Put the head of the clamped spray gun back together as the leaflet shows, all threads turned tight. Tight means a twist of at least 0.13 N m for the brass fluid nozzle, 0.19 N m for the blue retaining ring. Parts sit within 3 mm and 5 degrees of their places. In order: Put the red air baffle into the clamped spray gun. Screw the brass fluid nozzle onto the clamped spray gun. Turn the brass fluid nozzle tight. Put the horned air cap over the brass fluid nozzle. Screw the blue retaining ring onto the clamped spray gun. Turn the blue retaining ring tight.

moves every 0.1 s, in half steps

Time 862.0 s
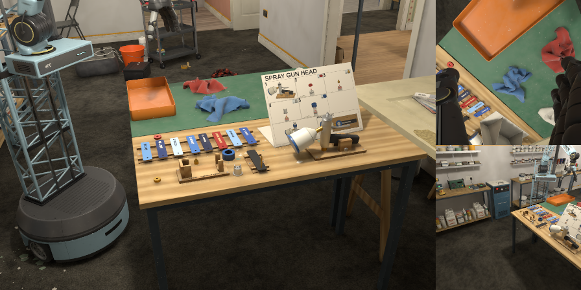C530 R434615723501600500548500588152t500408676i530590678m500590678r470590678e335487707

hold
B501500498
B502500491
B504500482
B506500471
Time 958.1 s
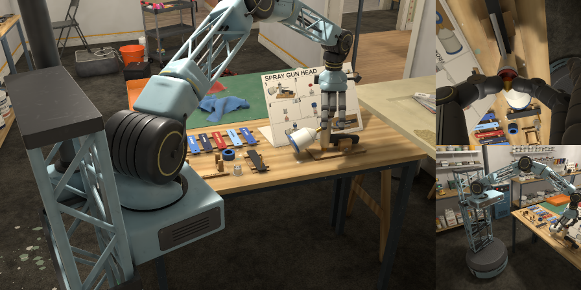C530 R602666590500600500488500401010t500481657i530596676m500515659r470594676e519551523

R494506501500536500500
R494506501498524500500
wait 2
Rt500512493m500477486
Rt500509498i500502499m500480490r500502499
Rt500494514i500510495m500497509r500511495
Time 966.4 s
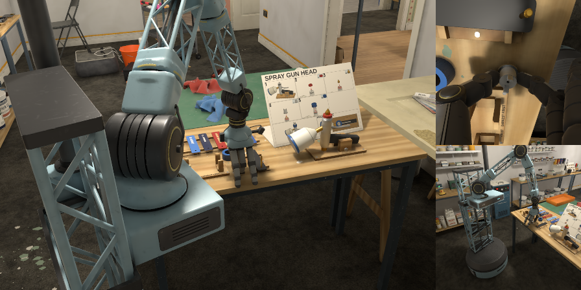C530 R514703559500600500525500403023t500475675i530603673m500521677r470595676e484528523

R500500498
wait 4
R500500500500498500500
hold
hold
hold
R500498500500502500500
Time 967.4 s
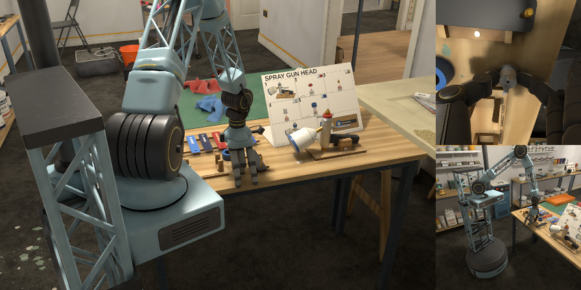C530 R514703559500600500526500403023t500475675i530603673m500521677r470595676e484528523

hold
hold
hold
R502472500
R506442501
R521412507500498500500
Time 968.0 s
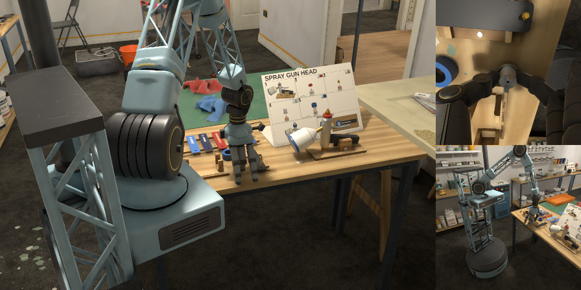C530 R514697559500600500525500403023t500475675i530603673m500521677r470595676e482524520

R542404514
R568408525500496500500
R585418529500494500500
R595430531500492500500
R600436535500492500500
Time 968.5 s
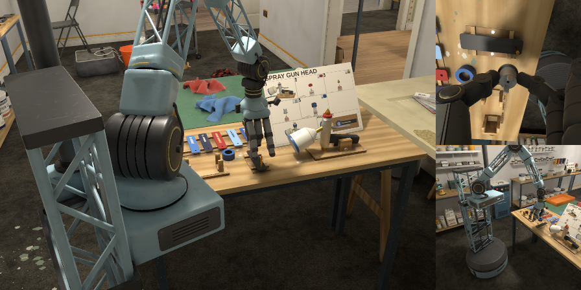C530 R531676565500600500529500404023t500475675i530603673m500521677r470595676e483515512

R600442537500492500500
R602446536500492500500
R606450536500492500500
R606452538500492500500
R606452538500492500500
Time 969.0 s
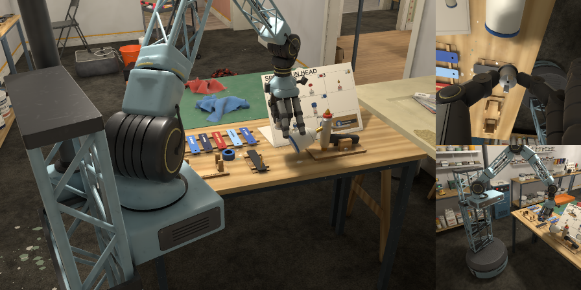C530 R556662574500600499536500407023t500475675i530603673m500521677r470595676e494519512

R606454538500494500500
R606456538502494500500
R606456538502492500500
R608458538
R608462538502494500500
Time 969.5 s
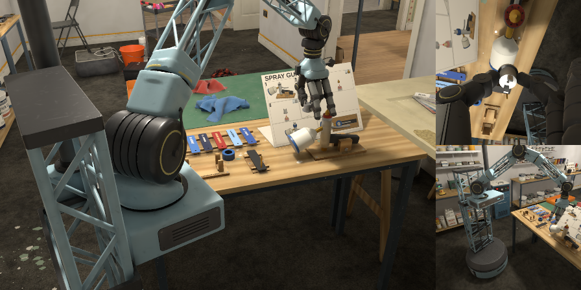C530 R583651583499600499541499409023t500475675i530603673m500521677r470595676e508529514

R606476536
R593490532502496500500
R559516520
R523534509502498498500
R502528502
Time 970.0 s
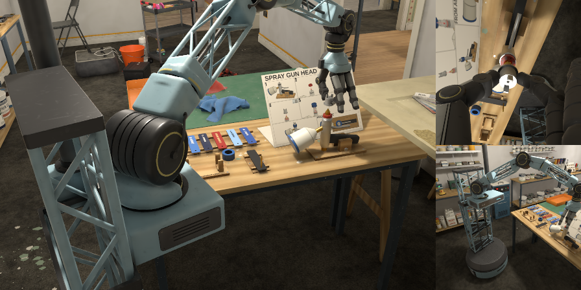C530 R602651590499600499544500410023t500475675i530603673m500521677r470595676e521543517

hold
R500500500
hold
hold
R500512500496498503500
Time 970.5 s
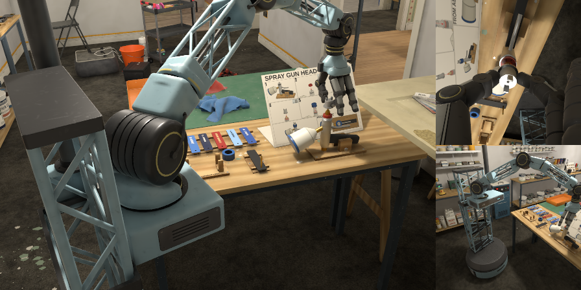C530 R601652590500600500544500410023t500475675i530603673m500521677r470595676e521543517

R502524502495498505500
R502534502
R502532500
R500524498
R500518500
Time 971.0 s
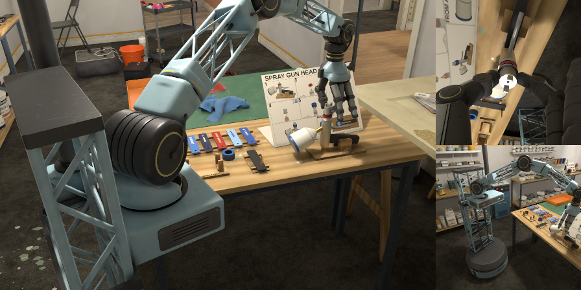C530 R602659590498600497545499411023t500475675i530603673m500521677r470595676e523549519

R500512500
hold
hold
R500500500500498500500t500504499i500502499m500494499
Rt500501500i500501500m500499500
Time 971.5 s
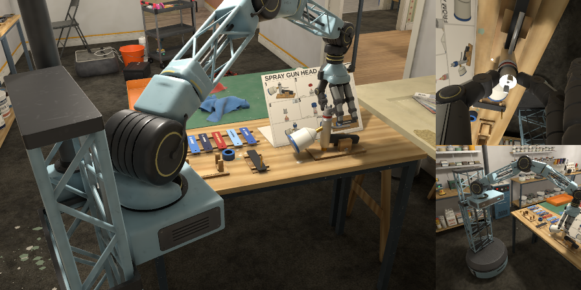C530 R602661590498600497545499411023t500475675i530603673m500522677r470595676e523549520

Rt500499500m500501500
Rt500499500
Rt500499500i500499501m500501500
R500498500t500498500i500500501m500501500r500502499
Rt500494500i500503498m500505500r500505498
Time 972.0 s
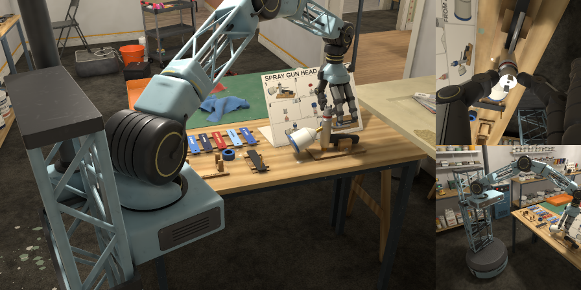C530 R602660590498600497545499411028t500473675i530604673m500524677r470596675e523549520

Rt500490500i500511492m500510500r500517491
Rt500488500i500516488m500513500r500520488
Rt500488500m500513500r500518488
Ri500511491r500514490
Rr500510492
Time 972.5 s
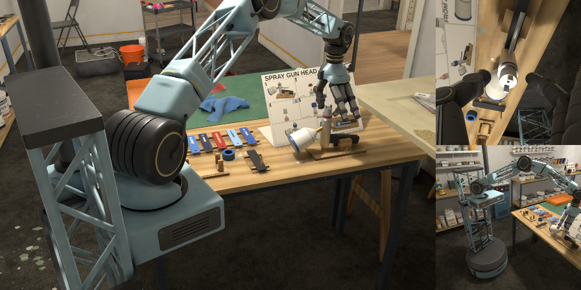C530 R602660590498600497545499411057t500459675i530614666m500539677r470621661e523549520

Ri500505496
R500484498r500502498
R500458498m500501501r500504496
R486438500500488500500i500505496r500505496
R458434500500468500500i500505496
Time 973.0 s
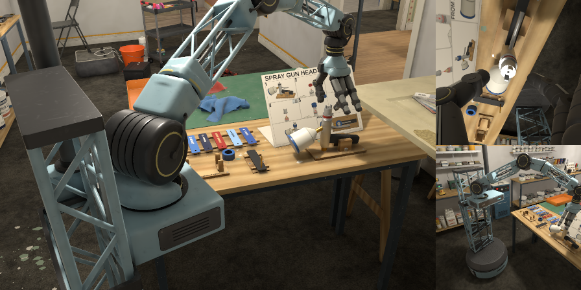C530 R600652590498600497550499413060t500458675i530618663m500541678r470623659e522546518

R425454500502440502500i500505496
R403480499502416502500i500505495r500501499
R400502496503400504500i500504496
R403512497503394504500i500504496
R411512498503394504500
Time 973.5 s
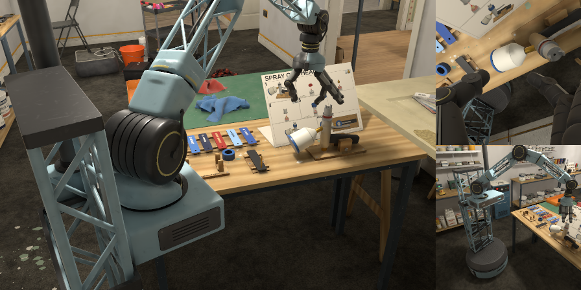C530 R577650590498600498596501474060t500458675i530620661m500541678r470625657e513529512

R415512498502394502500
R421512497502394502500
R425514496503394504500
R429512498503394504500e511480474
R429514498502394502500e513484476
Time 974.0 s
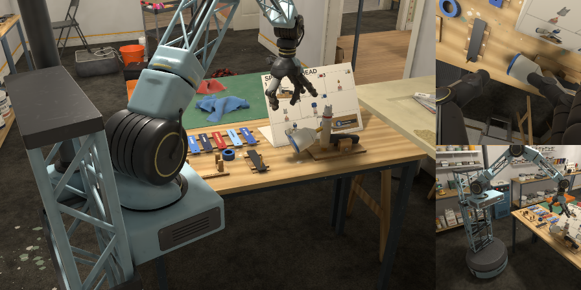C530 R558653589499600499579502562060t500458675i530621660m500541678r470625657e512522506

R429514498502394502500i500505496
R429514498502394502500
R431516497501396504500
R431516499500396502500i500501499
R433518497500394502500
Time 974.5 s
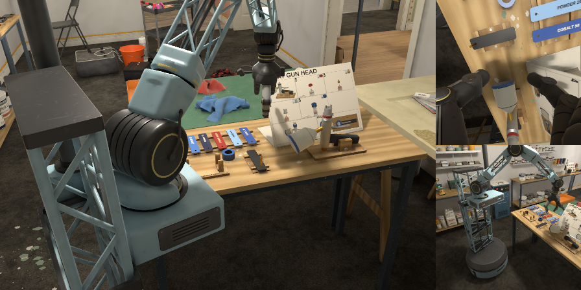C530 R540657589500600498498502600060t500458675i530625657m500541678r470625657e514519501

R431520497502394502500
R431524497503394504500
R431528497502394502500
R429532498502394502500
R429536500502396502500
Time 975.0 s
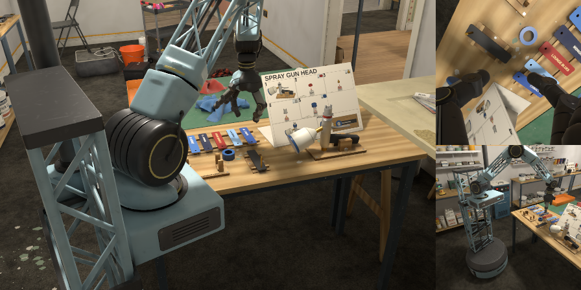C530 R522664588500600499419500558060t500458675i530625657m500541678r470625657e518521500

R429544498500396502500
R431554497500394502500
R435568499502398502500
R443580500502404502500
R459578498502420500500
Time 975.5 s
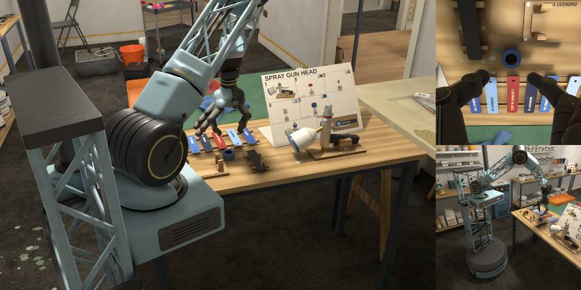C530 R507680588500600499403500474060t500458675i530625657m500541678r470625657e524531505

R478564499502444500500
R492540499502468500500
hold
R500504500
hold
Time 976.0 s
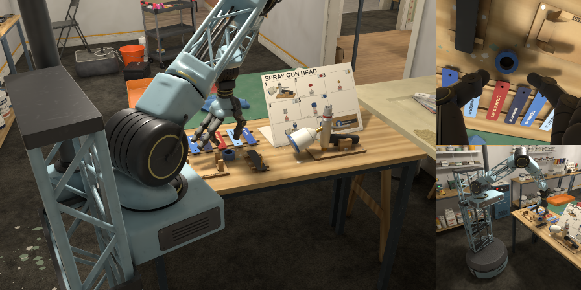C530 R505687588500600500411500455060t500458675i530625657m500541678r470625657e527537509

hold
R506518497
R507536495
R507550495498500500500
R504550499
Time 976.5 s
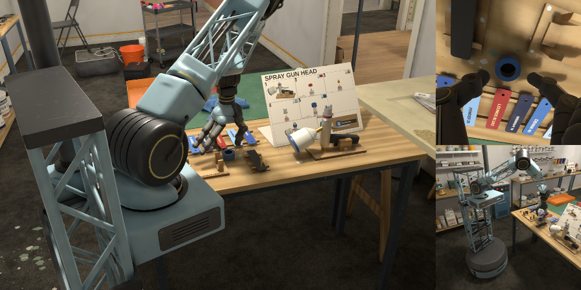C530 R506695588500600499410500456060t500458675i530625657m500541678r470625657e527541511

R502544500
R500538500
R500526500
R500520498
hold
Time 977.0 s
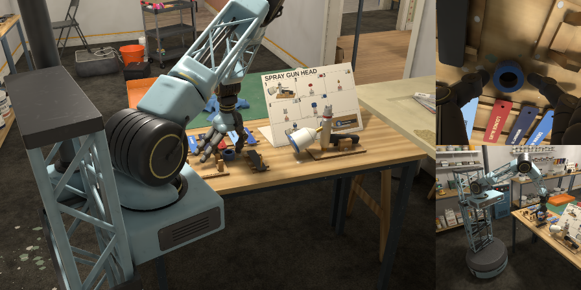C530 R506702588500600499410500456060t500458675i530625657m500541678r470625657e528547515

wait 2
R500500500
hold
Rt500503501m500496500
R498498500500498500500t500507501m500493500
Rt500510500m500490499
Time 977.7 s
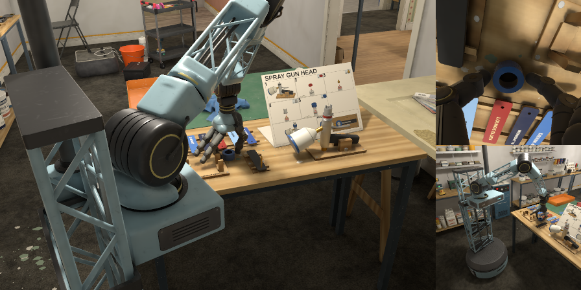C530 R506702588500600499411500455053t500461676i530625657m500537678r470625657e528547515

Rt500501500m500498500
R500500500t500504499i500498502m500493499r500498502
Rt500507498i500494505m500488497r500494505
Rt500511498i500493506m500484496r500493506
Ri500492506r500492506
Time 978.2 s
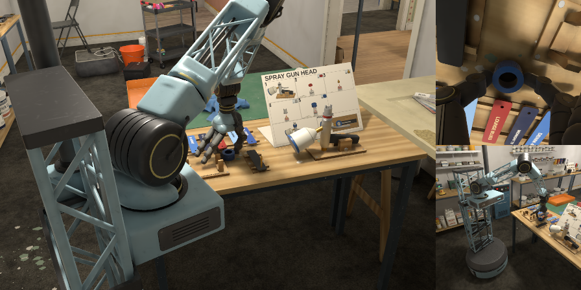C530 R506703588500600499411500455044t500465676i530619662m500532678r470619661e527547515

R500500500500502500500t500511498i500492506m500486497r500492506
Ri500492506r500492506
Ri500492505m500485496r500492505
Ri500492505r500492505
Ri500492505r500492505
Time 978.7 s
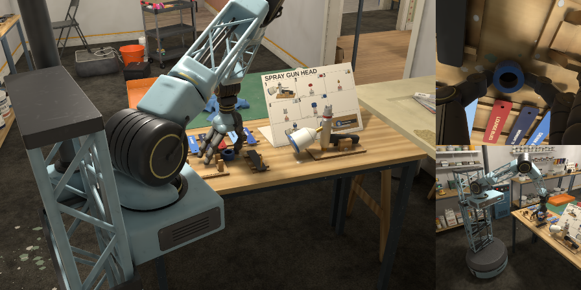C530 R506703588500600499410500456044t500466676i530608670m500533678r470608670e527547515

R502494500i500492505r500492505
R502472500i500492505r500492505
R502442500
R508410499e508448458
R518392500
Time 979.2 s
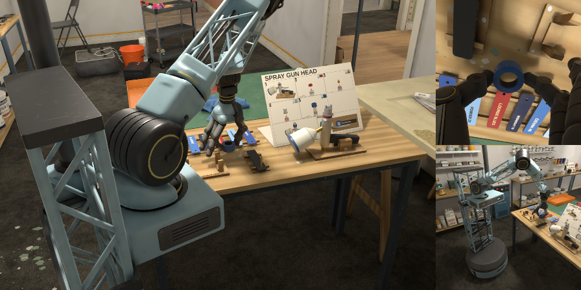C530 R507690588500600500410500456044t500466676i530599675m500533678r470599675e528541511

R538388501500502502500
R555394503500504502500
R573404502
R585414502498504500500
R597428503
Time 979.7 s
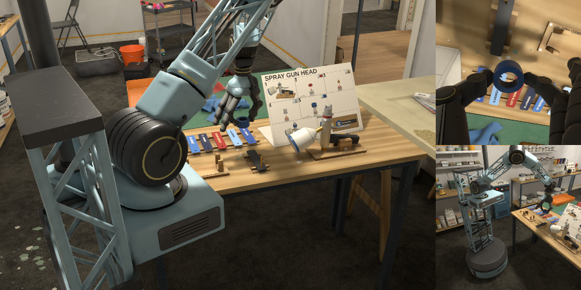C530 R523665588500600500409499458044t500466676i530599675m500533678r470599675e533529497

R604438504500504500500
R611448503500504500500
R613454503500504500500
R613458503500504500500
R613460503500504500500
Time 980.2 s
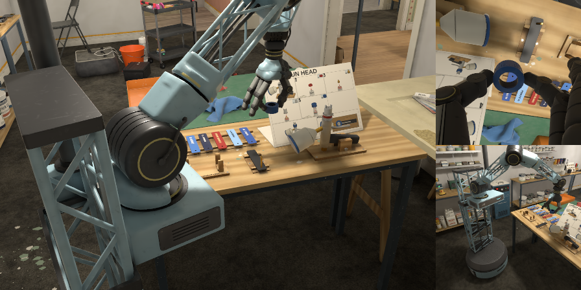C530 R551653589499600499408499461044t500466676i530599675m500533678r470599675e540530488

R613460501500504500500
R615460500500504500500
R615460500500504500500
R615464500500504500500
R615486502e531550506
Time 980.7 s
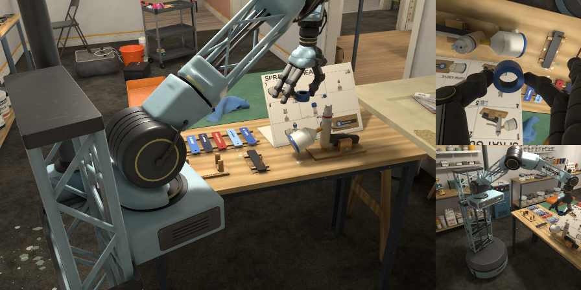C530 R579643589498600499407498464044t500466676i530599675m500533678r470599675e548536485

R618508504500502498500e534562513
R611530503500502498500e533570518
R595538503
R557544502
R523544503
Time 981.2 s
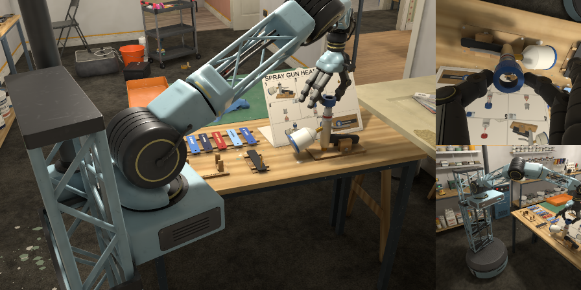C530 R602651590498600499406497465044t500466676i530599675m500533678r470599675e555552490

R500530500
hold
hold
hold
hold
R500510500
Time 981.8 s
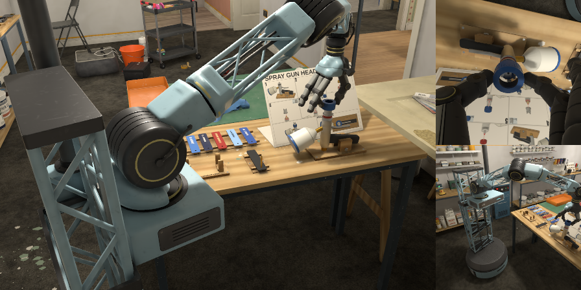C530 R601654590499600499406498465044t500466676i530599675m500533678r470599675e555553490

R500520500502502500500
R500526500
R500524498502500500500
R500520498
R500518500
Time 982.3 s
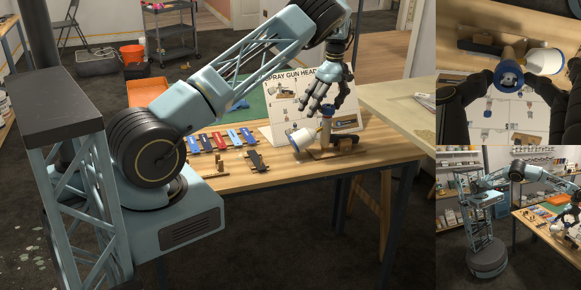C530 R601659590499600500406499465044t500466676i530599675m500533678r470599675e556555490

R500512500
hold
hold
hold
hold
R500506500
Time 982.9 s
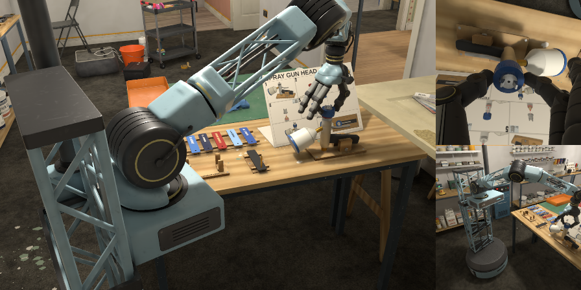C530 R602661590499600500406499465044t500466676i530599675m500533678r470599675e557556490

R500512500
R500514500
R500512500
R498508498
R500506498500506500500
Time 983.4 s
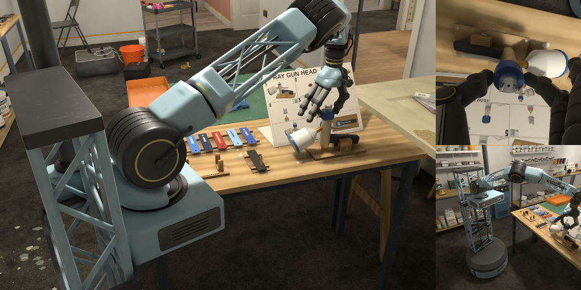C530 R601663590499600500406499465044t500466676i530599675m500533678r470599675e557557490

R500502500500536500500
R500502500498570500500
R500502498498590500500
R500502500498596500500
R500500500498596500500e484486512
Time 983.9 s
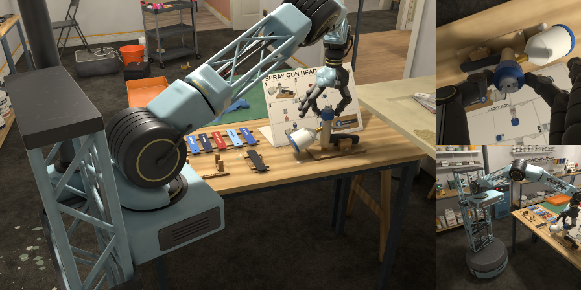C530 R601663590499600500402499520044t500466676i530599675m500533678r470599675e554554493

R498500500498594498500
R498500500498594498500
R500500500500594500500
R500500500500596500500
R500500500498598500500
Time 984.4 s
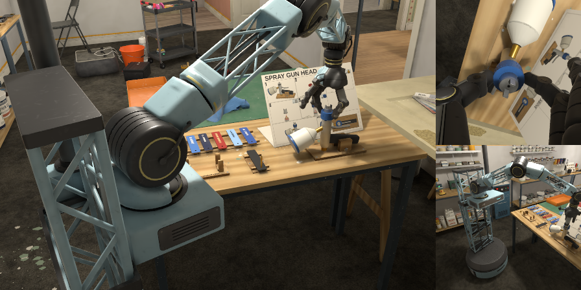C530 R601663590500600501448499586044t500466676i530599675m500533678r470599675e549550497

R500500502498598500500
R500500500498598500500
R500500500500598498500
R500500500498598498500
R500500500498598500500e480496517
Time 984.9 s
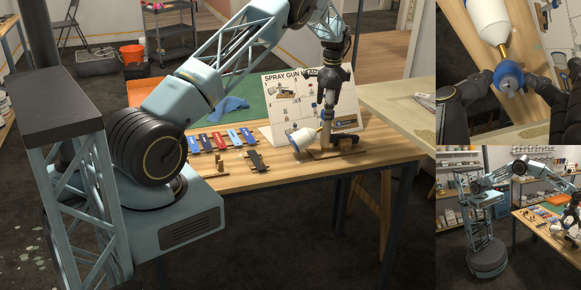C530 R601663590500600500531500595044t500466676i530599675m500533678r470599675e542547502

R502500502500598500500
R500500500500598500500
R500500500498598498500
R500500500498598500500
R502500500500596500500
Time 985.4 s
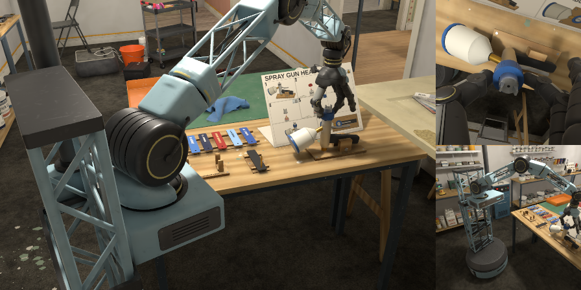C530 R601663590500600500592500539044t500465676i530599675m500533678r470599675e537547507

R502500500500596500500
R502500500498598498500
R502500500498598498500
R500500500500598498500
R500500500500598500500
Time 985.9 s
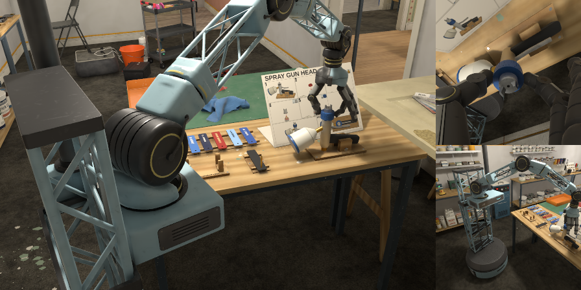C530 R601663590500600500590500457044t500465676i530599675m500532678r470599675e530546513

R500500500500598500500
R502502500498598500500
R502500500498598498500
R502500500498598498500
R500500500500598498500
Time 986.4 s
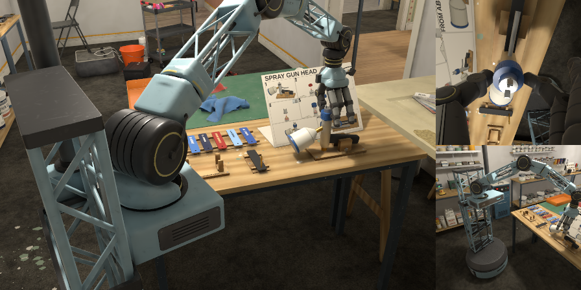C530 R601663590500600500527500404044t500465676i530599675m500532678r470599675e524548518

R500500500500598500500
R500500500500576500500
R500500500498540500500
hold
hold
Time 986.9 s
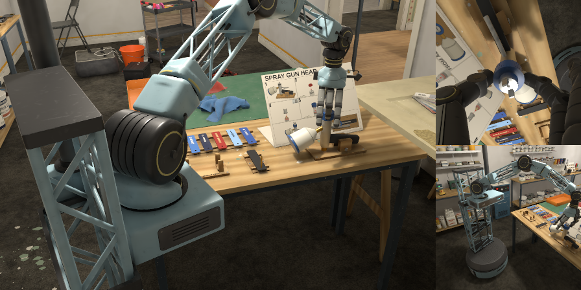C530 R601664590500600500475500403044t500466676i530599675m500533678r470599675e521549521

R500500500500500500500
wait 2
Rt500507498m500489498
R500500500500498500500t500502499m500496499
Rt500499500m500501500
R500500498500492500500
R500502498500460500500t500499500
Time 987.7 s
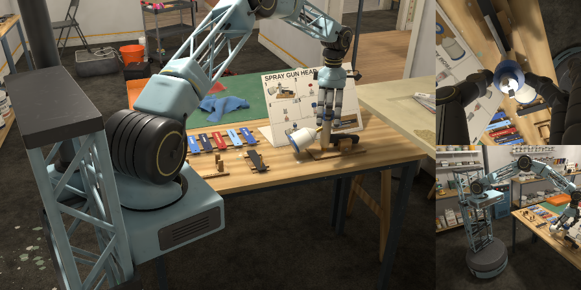C530 R601663590500600500477500403047t500464676i530599675m500535678r470599675e521549521

R500502500502426500500t500499500m500501500
R502502500502406500500t500497500m500503500e529492476
R500502500502402502500t500495500m500504500
R500502498500400502500i500502499r500502499
R498502500500400500500t500497500i500513492m500501500r500513492
